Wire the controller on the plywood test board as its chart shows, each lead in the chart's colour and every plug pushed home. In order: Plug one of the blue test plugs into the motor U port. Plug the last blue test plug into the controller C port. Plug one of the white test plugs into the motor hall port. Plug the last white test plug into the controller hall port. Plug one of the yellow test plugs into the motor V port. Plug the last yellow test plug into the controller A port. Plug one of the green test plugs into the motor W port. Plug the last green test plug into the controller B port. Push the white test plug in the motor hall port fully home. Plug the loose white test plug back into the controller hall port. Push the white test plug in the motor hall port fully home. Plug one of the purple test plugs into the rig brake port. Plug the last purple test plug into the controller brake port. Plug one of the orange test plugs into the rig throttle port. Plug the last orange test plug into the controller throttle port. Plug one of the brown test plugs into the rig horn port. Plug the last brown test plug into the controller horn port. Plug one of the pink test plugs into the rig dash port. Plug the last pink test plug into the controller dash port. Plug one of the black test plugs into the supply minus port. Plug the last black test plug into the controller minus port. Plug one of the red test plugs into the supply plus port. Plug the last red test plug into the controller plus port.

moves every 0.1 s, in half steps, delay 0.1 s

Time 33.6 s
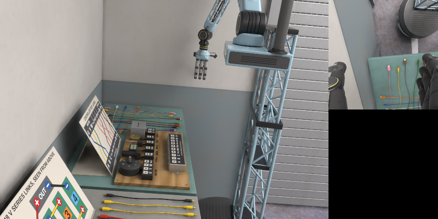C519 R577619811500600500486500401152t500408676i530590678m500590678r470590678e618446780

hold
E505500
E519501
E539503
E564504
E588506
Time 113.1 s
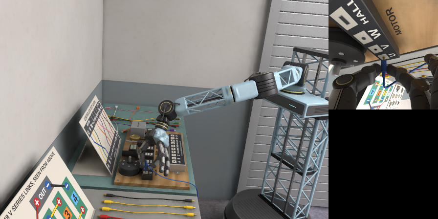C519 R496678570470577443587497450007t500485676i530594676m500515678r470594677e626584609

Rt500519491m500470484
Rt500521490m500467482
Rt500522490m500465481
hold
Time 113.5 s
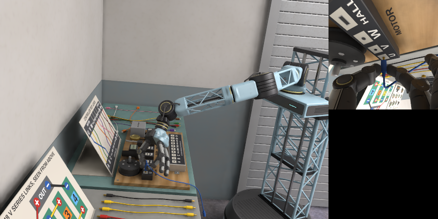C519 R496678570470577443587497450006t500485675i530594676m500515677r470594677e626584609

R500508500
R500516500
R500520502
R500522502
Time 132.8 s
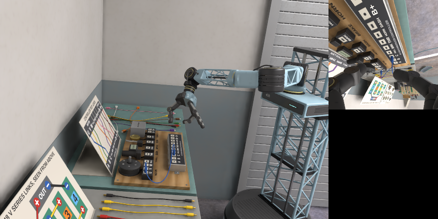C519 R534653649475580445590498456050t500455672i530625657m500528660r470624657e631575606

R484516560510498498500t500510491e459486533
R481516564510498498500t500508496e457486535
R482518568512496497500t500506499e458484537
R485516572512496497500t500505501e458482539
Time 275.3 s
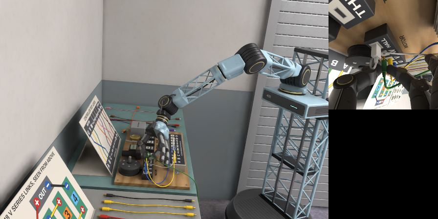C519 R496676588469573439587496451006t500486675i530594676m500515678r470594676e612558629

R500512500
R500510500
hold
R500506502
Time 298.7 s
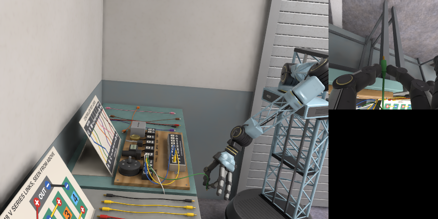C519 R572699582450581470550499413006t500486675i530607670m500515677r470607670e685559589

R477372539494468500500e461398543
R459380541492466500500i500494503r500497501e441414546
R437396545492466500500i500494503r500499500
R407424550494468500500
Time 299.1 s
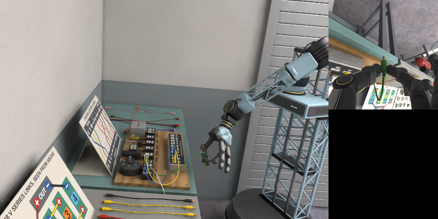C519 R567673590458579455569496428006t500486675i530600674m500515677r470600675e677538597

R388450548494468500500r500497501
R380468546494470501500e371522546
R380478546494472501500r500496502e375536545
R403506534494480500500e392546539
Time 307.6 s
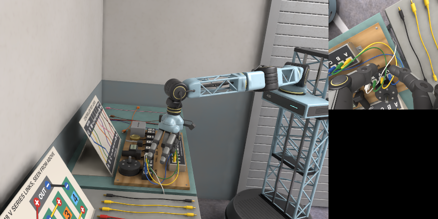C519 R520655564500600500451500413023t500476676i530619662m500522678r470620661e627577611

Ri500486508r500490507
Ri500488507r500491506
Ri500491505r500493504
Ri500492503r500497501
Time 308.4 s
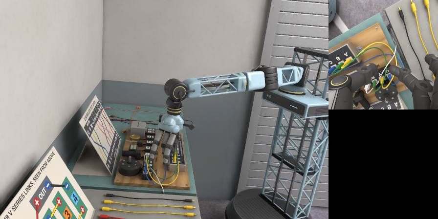C519 R520655564500600500451500413023t500476676i530594675m500522678r470601673e627577611

Rr500494502
R498498507500492502500i500496501
R493496512499484504500i500496500r500496501
R488494517498474509500i500496500r500496501
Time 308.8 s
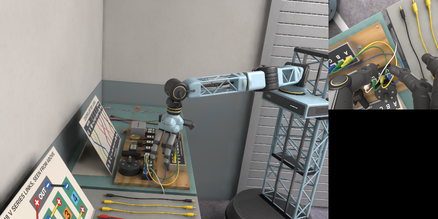C519 R520655565499600500454499411023t500476676i530588677m500522678r470594676e627577611

R483494523499464513500i500496500r500495501
R482492527499458515500i500495501r500495501
R481492530500454516500r500495501
R479492530500452518500r500495501
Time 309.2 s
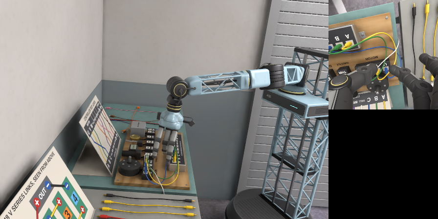C519 R516653570490599497480495402023t500476676i530582678m500522678r470588677e632573607

R479492532500452518500i500499500r500495501
R479492530500452516500r500495501
R479492532500452516500r500496500
R479492532500452516500
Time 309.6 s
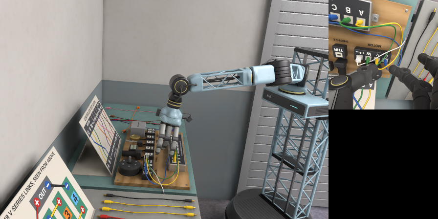C519 R511652577480598491518495402023t500476676i530581678m500522678r470582678e637568605

R479492532498452517500
R478494534498452517500
R478496536496452516500
R479498538491452513500
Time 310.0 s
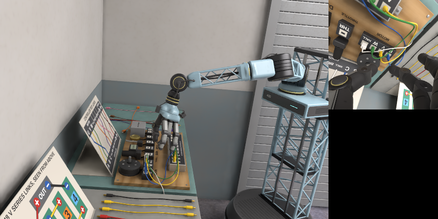C519 R507651584474595481552498415023t500476676i530581678m500522678r470580678e638561605

R479500540486452510500
R478502543483452508500
R480504542481452507500
R482504542481452507500e437494555
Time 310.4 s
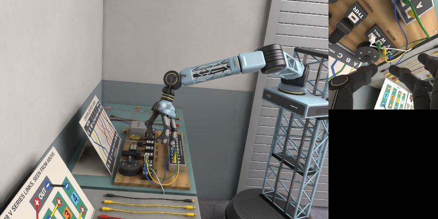C519 R503651591476591465576495435023t500476676i530581678m500522678r470580678e630554613

R480506542481452505500e433508560
R480508542483452504500e426514568
R478508543481452505500
R479512540481452505500
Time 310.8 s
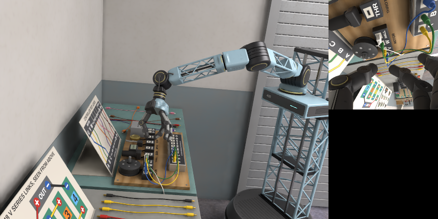C519 R498652600490583446596493471023t500476676i530581678m500522678r470580678e616554626

R482524535483454504500
R488552517488470503500
R496572499492486502500
R501568487
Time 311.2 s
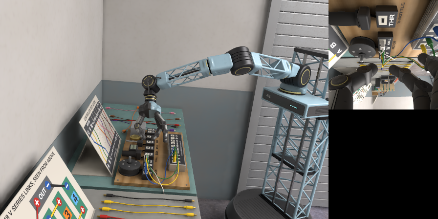C519 R495660605503577436600494499023t500476676i530581678m500522678r470580678e602563640

R501550489
R501524498500500500500
R500508500
hold
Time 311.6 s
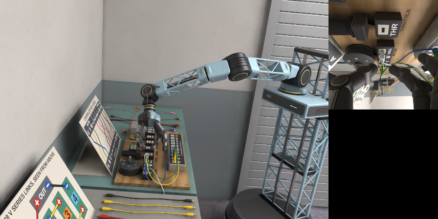C519 R496669603504576436600495500023t500476676i530581678m500522678r470580678e599571641

hold
R500512492
R502524483
R502536477
R502536477
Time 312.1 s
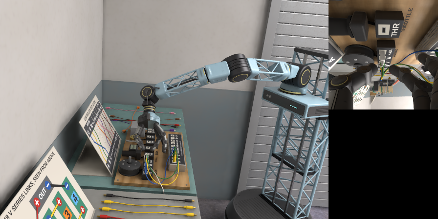C519 R496671602504576436600495500023t500476676i530581678m500522678r470580678e599573641

R501532479
R500526484
R502516491
hold
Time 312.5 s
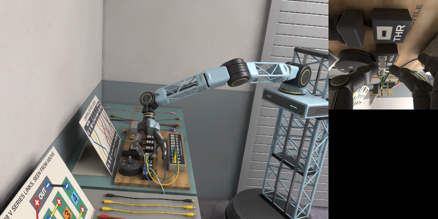C519 R496679597504577436600494500023t500476676i530581678m500522678r470580678e599579641

R500498500
hold
Rt500513499m500494501
Rt500522492m500487495
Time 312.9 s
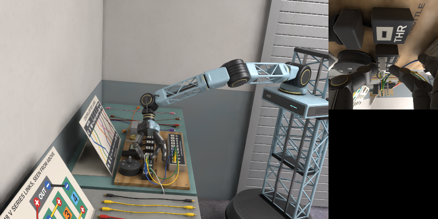C519 R496679597504577436600495500023t500476676i530581678m500522678r470580678e599579641

Rt500522491m500487495
Rt500523488m500487495
Rt500523486m500487495
Rt500523485
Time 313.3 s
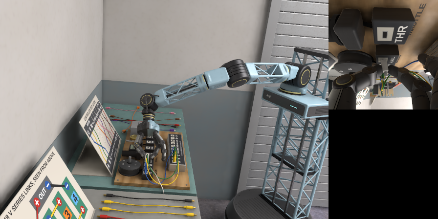C519 R496680597504577436600495500006t500489673i530581678m500518677r470580678e599579641

Rm500485494
Rt500521487
Rt500519488m500483493
hold
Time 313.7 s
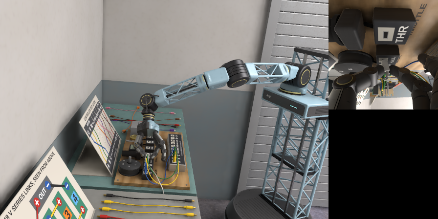C519 R495680597504577436600495500005t500491671i530581678m500520678r470580678e599579641

hold
R496496501
R490496502
R492496502
R498494500
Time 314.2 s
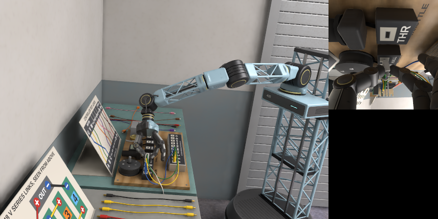C519 R494680597504577436600495500005t500493670i530581678m500522678r470580678e598580642

R500490500
R500484500
R500478500
R502474500
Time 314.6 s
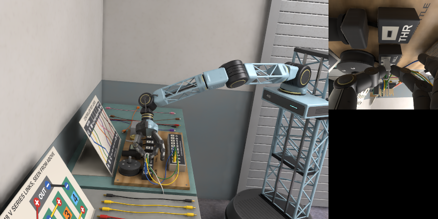C519 R494679597504577436600494500005t500495669i530581678m500523678r470580678e598580642

R502484501t500513491
R499494502t500513490
Rt500513490
hold
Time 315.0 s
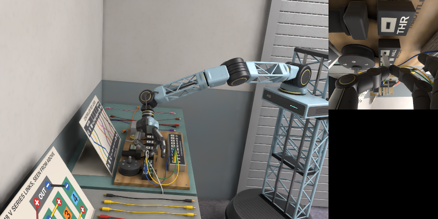C519 R494675596504576436600495500000t500500665i530581678m500521678r470580678e598578642

hold
Rt500512492
hold
hold
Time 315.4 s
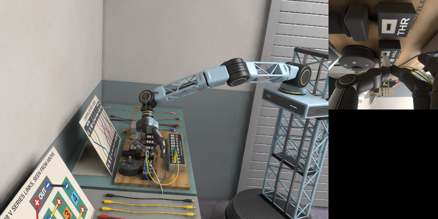C519 R494676597504576436600495500000t500501665i530581678m500522678r470580678e598578642

hold
R500498500500498498500
R500498500501496496500
R498500500500494494500
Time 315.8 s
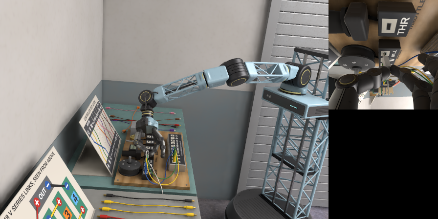C519 R494675597505576436600494501000t500501665i530581678m500522678r470580678e598578642

R498498499500492492500
R498500499500490490500
R498500500499490488500
R498500500500492490500
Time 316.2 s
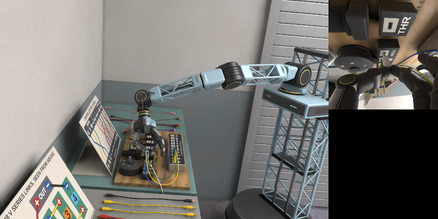C519 R494675596514576437599487507000t500501665i530581678m500522678r470580678e594584648

R500500500500494492500
hold
hold
hold
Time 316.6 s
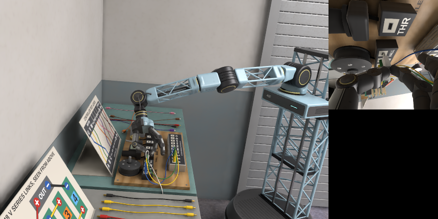C519 R494675596520576438598482511000t500501665i530581678m500522678r470580678e590592656

hold
hold
R498500500
hold
R498502500
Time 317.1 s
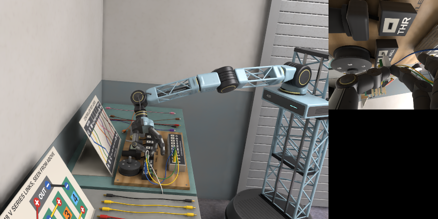C519 R494675596520575438598482511000t500501665i530581678m500522678r470580678e590592656

R500502498
R500504500
R500504500
R498504500
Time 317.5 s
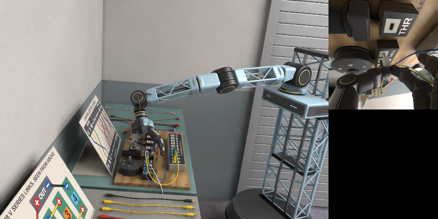C519 R493676596520575438598482511000t500501665i530581678m500522678r470580678e590593657

R498506500
hold
R500500500
hold
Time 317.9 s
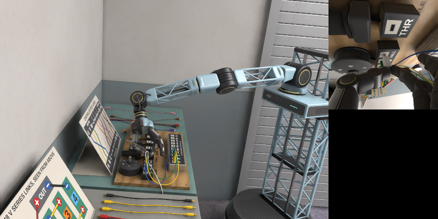C519 R493676596520575438598482511000t500502664i530581678m500523678r470580678e589594658

hold
hold
hold
hold
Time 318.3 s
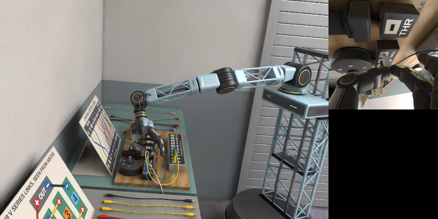C519 R493676596520575438598482511000t500502664i530581678m500523678r470580678e589594657

hold
R499502502
hold
R496504501
R496506501
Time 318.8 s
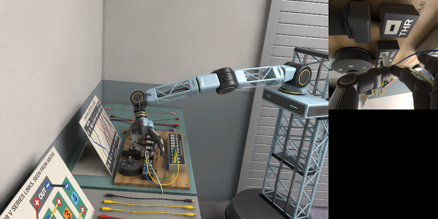C519 R493676596520575438598482511000t500502664i530581678m500523678r470580678e589594658

R496508501
R496510501
hold
R498512500
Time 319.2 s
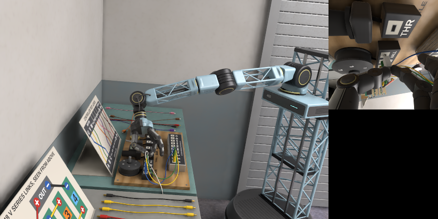C519 R493677596521575437598482511000t500503664i530581678m500524678r470580678e589596660

hold
hold
hold
R496512501500498500500
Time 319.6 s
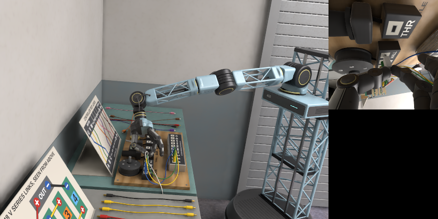C519 R493677596521575437598482511000t500503664i530581678m500524678r470580678e588596660

R496514501501498498500
R497516503501498496500
R500516500e486568569
R500516502e494536534
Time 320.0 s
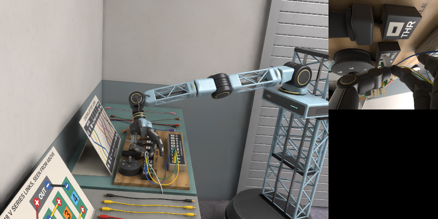C519 R492678597523575438597480512000t500503664i530581678m500524678r470580678e586604669

R501518498e501508498
R501520498e503498487
R500520500e503500489
R500520500e502504493
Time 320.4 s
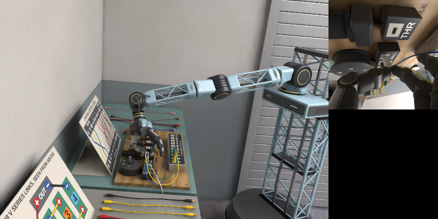C519 R493678597524575438597480512000t500503663i530581678m500525678r470580678e585607672

Re502506493
hold
hold
R498514499500502502500
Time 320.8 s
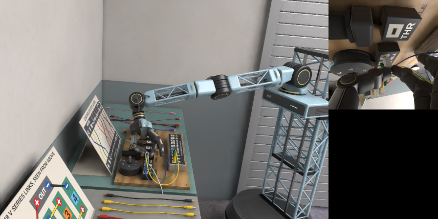C519 R493678597524575438597480512000t500503663i530581678m500525678r470580678e586606671

R500508498501502504500
R501504498501504506500e518434432
R502502500501504506500e518444446
R502502500t500511492e511472470
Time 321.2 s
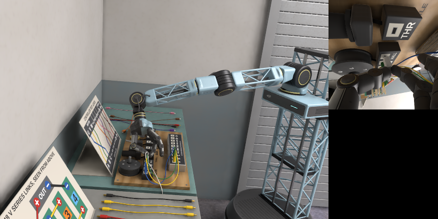C519 R493677597521575437598482511000t500503663i530581678m500525678r470580678e588598662

hold
hold
hold
Rt500486504m500503500
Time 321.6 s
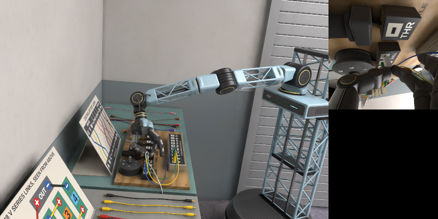C519 R493677597520575437598483510000t500503664i530581678m500524678r470580678e589595658

Rt500487503m500505500
Rt500487503m500507500
Rt500486502
Rt500484506m500500501
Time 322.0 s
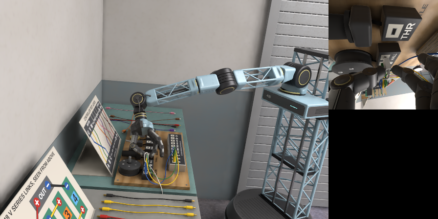C519 R493678597520576438598483510014t500492666i530581678m500529678r470580678e589595658

Rt500487507m500497500
Rt500492507m500496500
Rt500495505
hold
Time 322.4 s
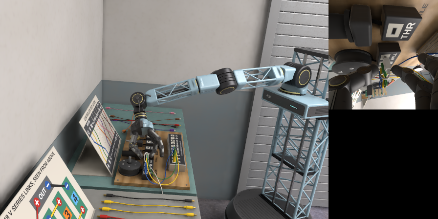C519 R493678597520576438598483510027t500477674i530581678m500527678r470580678e589595658

hold
Rt500499501
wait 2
R504498501500502506500
R511498501499506511500
R518498500499508513500
